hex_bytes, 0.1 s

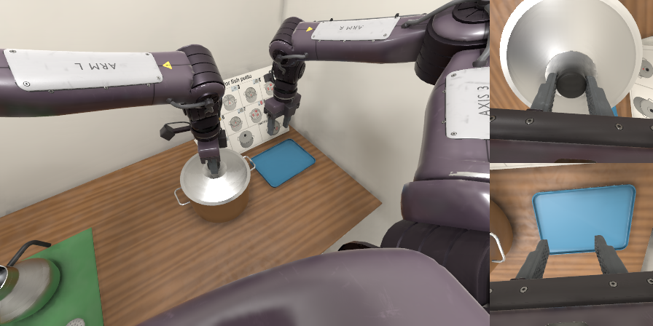R 118 440 504, 0 100 0, 83 0 56, 59. L -91 429 334, 0 100 0, -18 0 98, 37. Base. Camera 622, 0 79 62, 100 0 0

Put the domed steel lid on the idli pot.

80080080080080080075E8017FD82C800800800C0F800800800
